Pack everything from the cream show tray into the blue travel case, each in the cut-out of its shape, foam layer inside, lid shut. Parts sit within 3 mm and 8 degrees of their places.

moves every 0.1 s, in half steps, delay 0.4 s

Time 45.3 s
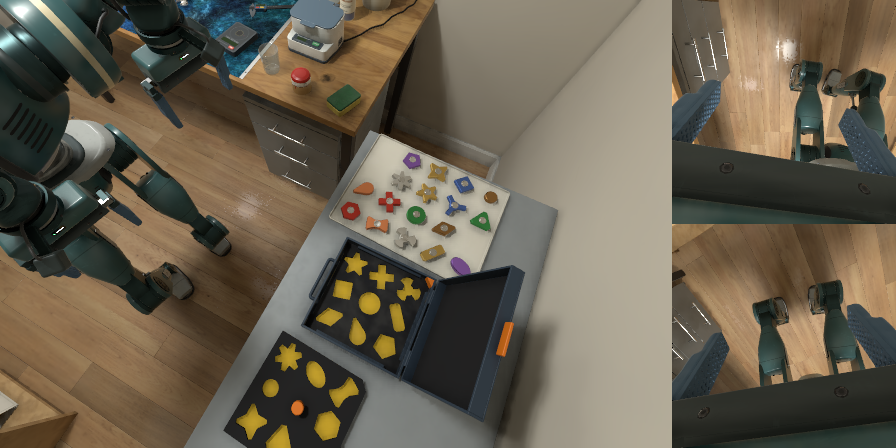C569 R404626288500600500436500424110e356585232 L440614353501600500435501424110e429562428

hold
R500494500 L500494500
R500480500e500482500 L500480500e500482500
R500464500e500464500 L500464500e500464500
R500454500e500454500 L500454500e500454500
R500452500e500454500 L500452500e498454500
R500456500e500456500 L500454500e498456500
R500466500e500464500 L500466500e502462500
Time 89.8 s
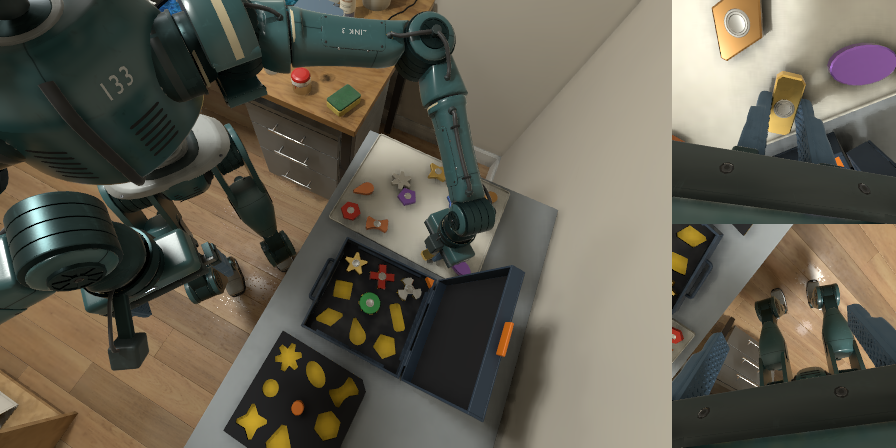C569 R448611268500600500412500453110e382570233 L561676299502600498534498406023e538594367

L475486482502536500500
L472492477502536500500
L473498475500538502500
L475500474500538502500
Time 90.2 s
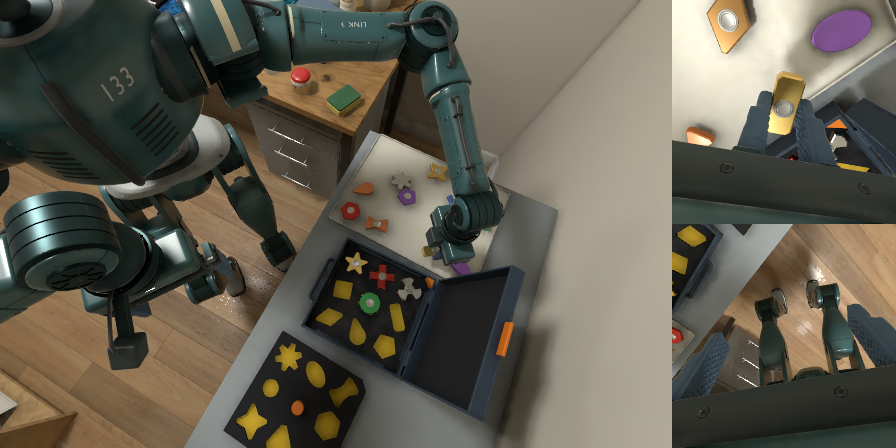C569 R448612268500600500412500453110e382570233 L559668297502600498511498401023e538591368

L477500474500536500500
L477498472500536500500
L480498471500536500500
L482500469498534500500
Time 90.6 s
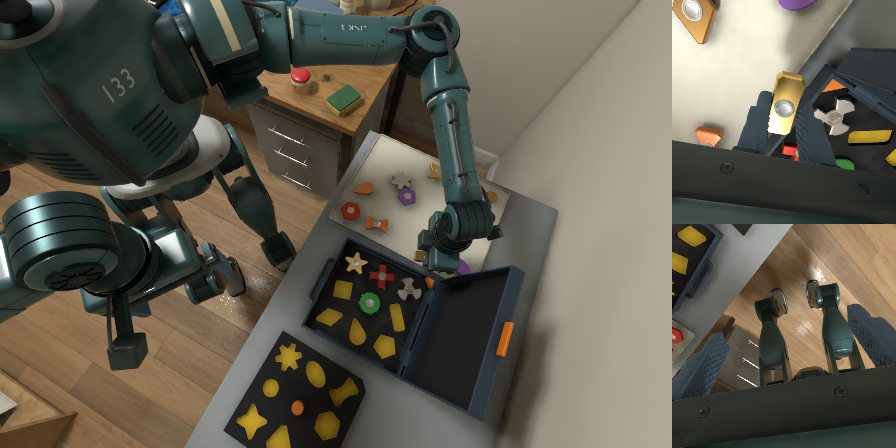C569 R448611268500600500412500453110e382570233 L553667292501600498483498402023e539591365

L482500469498536500500
L482498469500536500500
L483498467500536500500
L485500468500536500500
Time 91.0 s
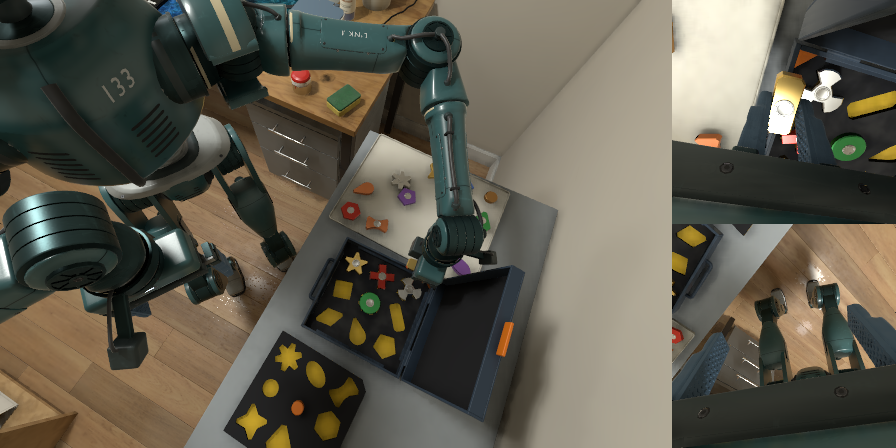C569 R448611268500600500412500453110e382570233 L549667286501600498456499410023e539591360

L485500468500536500500
L485498468500536500500e495498466
L485498468500536500500e495494468
L485500466498536500500
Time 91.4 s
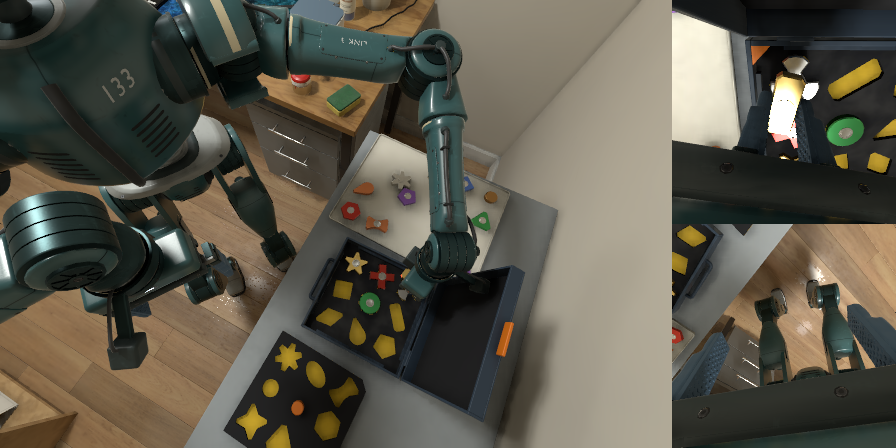C569 R448611268500600500412500453110e382570233 L545667279501600498433499425023e538592354

L487500466500536500500
L487500468500536498500
L487502468500536498500
L487504468500534500500
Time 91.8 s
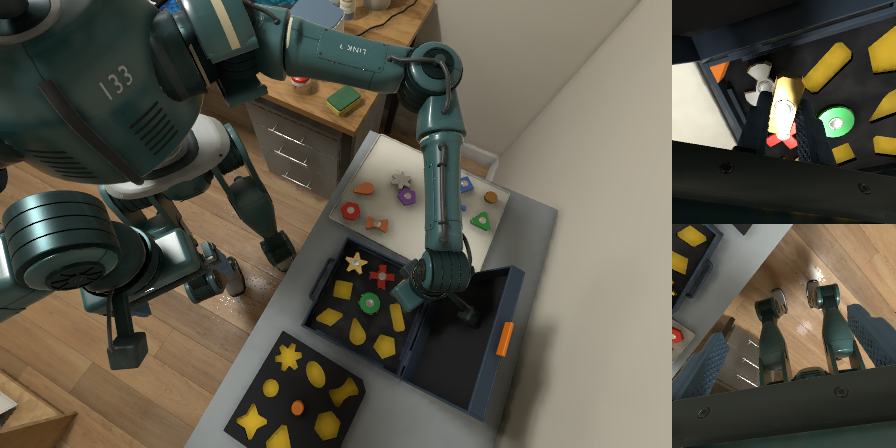C569 R448611268500600500412500453110e382570233 L541667272501600498415499447023e537592347

L489514475500530500500
L491522484498522500500
L495516493498512500500
hold
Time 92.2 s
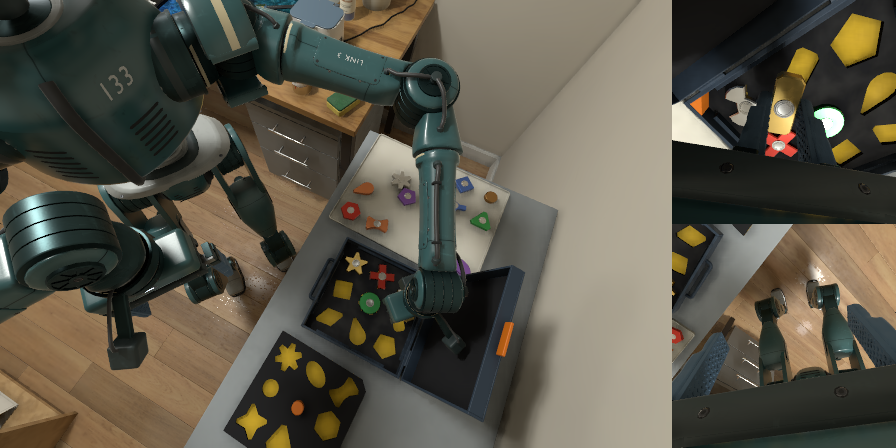C569 R448611268500600500412500453110e382570233 L538667265501600498404501472023e536593340

hold
L500514500500500500500
L500530500500502500500
L498530500
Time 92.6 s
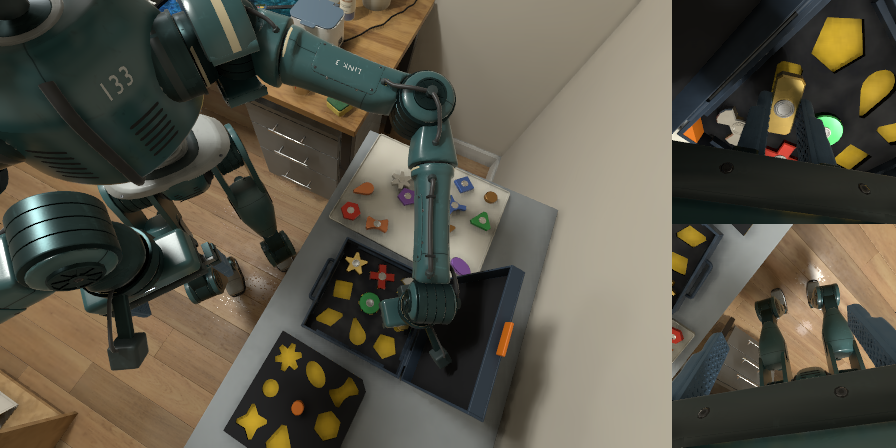C569 R448611268500600500412500453110e382570233 L537671262501600498401501486023e534595336

L500522500
L500514500500500500500
L500512500
hold
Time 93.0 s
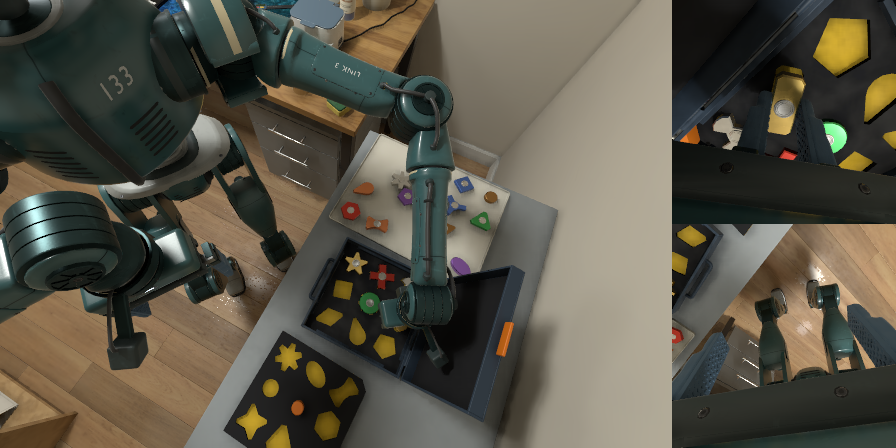C569 R448611268500600500412500453110e382570233 L537675262501600498401501487023e534597335

hold
L500500500
hold
L500500500500500500518
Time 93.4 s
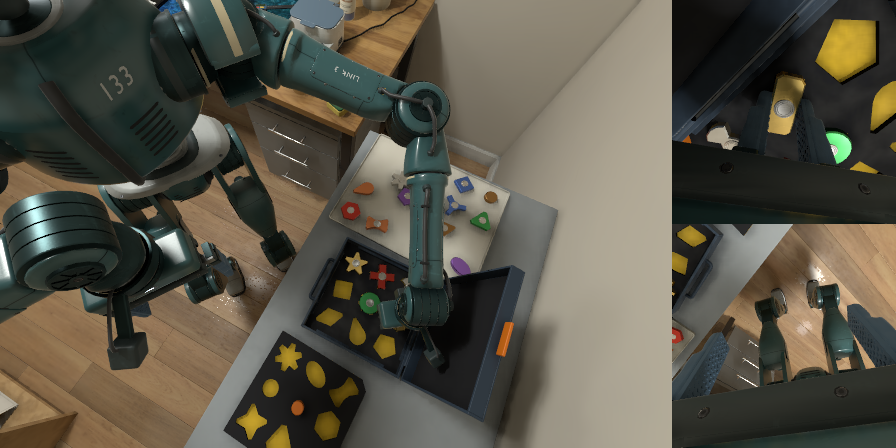C569 R448611268500600500412500453110e382570233 L537678261501600498401501487023e533599334

hold
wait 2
L500496502
L501470506500498500500e506482508
L504444519500494500500e514464528
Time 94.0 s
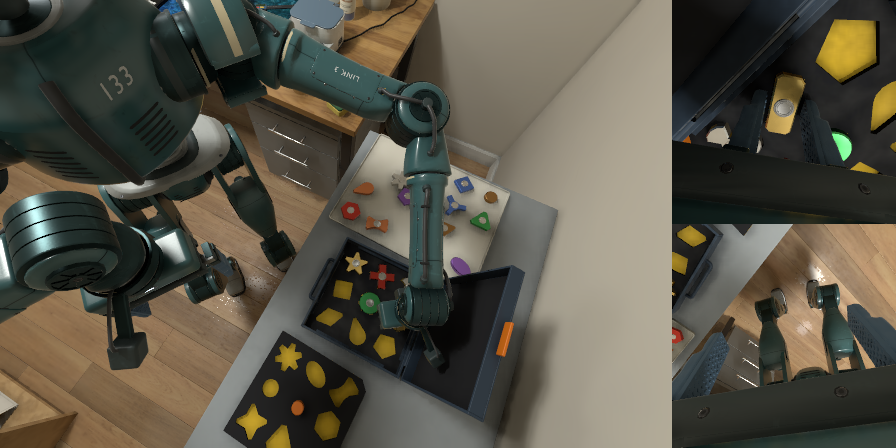C569 R448611268500600500412500453110e382570233 L537678261501600498401501487037e533599334

L511450554500488500500
L515472587500484500500
L518488602500484502500
L518496604502484502500
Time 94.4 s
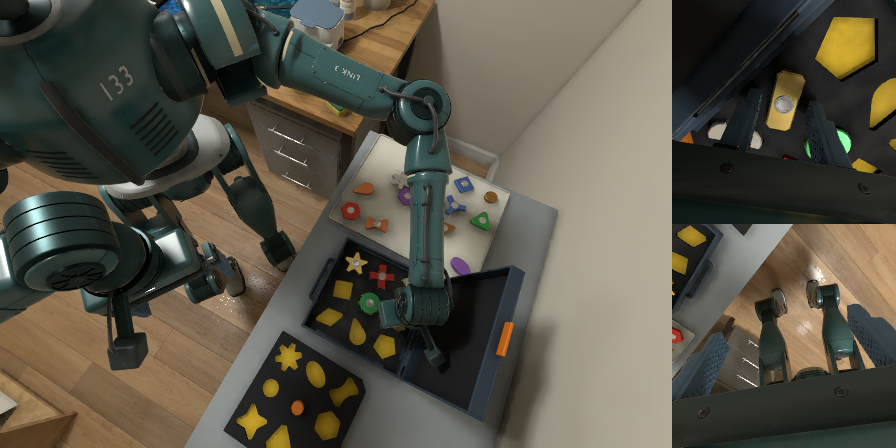C569 R448611268500600500412500453110e382570233 L537676262501600498401501486041e534597335

L517500606502484500500
L517502606500482500500
L519502607500482500500
L519500607502484500500
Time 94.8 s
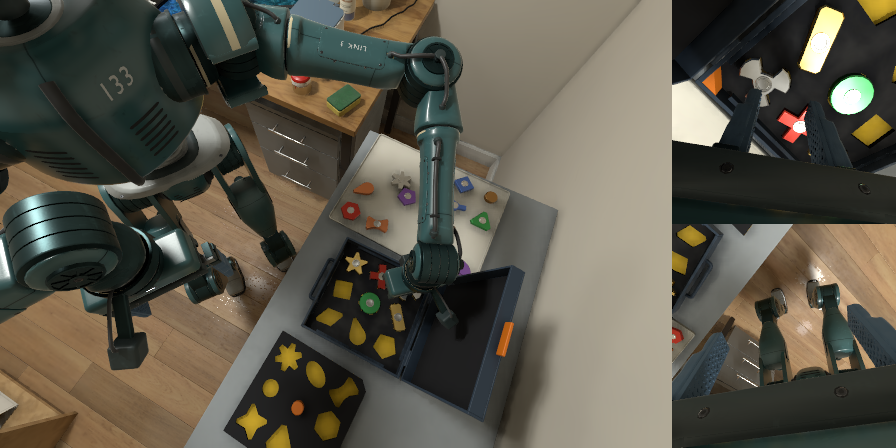C569 R448611268500600500412500453110e382570233 L540668278501600497403500476041e538592352

L517500606502484500500
L517500606502484500500
L518502604500482500500
L517504598500484502500
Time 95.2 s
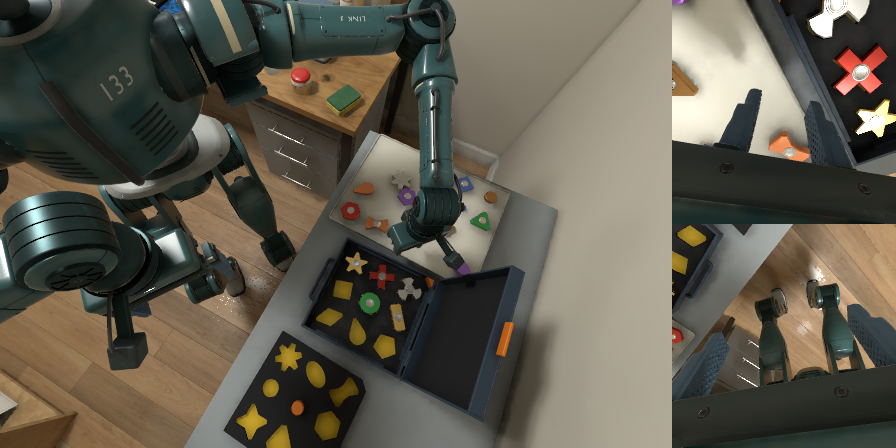C569 R448611268500600500412500453110e382570233 L544668302502600497407501463041e537590375

L514514577502488502500
L507522549502492500500
L505518524
hold
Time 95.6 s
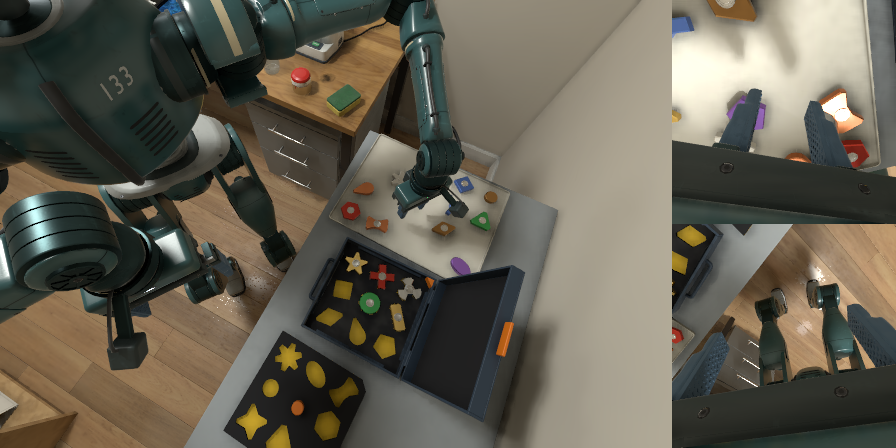C569 R448611268500600500412500453110e382570233 L548668325502600498412501452041e530586395

hold
hold
L500500498500500500514
hold
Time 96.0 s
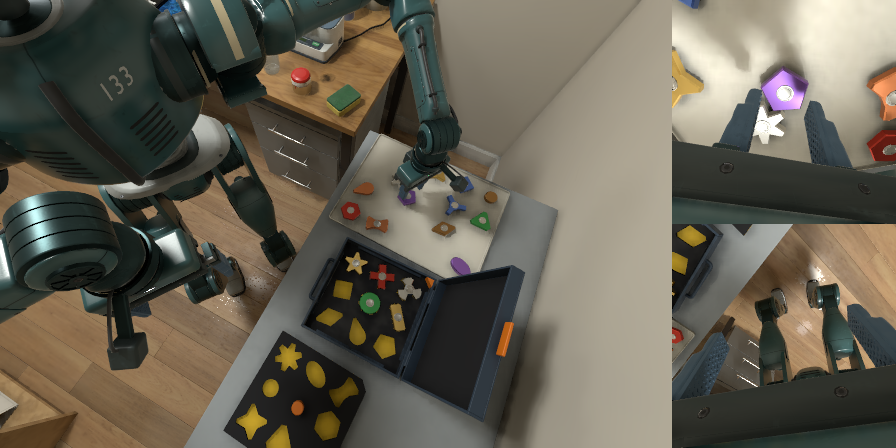C569 R448611268500600500412500453110e382570233 L550672338502600499416501446041e526584402

hold
hold
L498510500
L498528500
L500536502
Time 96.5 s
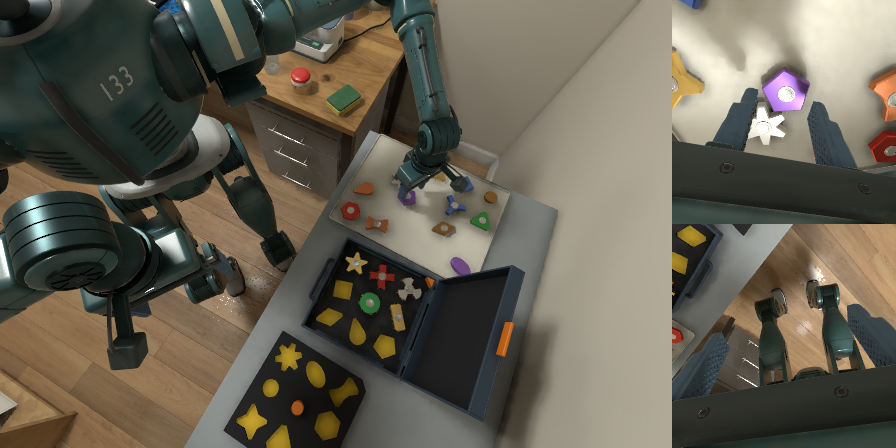C569 R448611268500600500412500453110e382570233 L550672337502600499416501446052e526584402

L502532500
L500520500
hold
hold
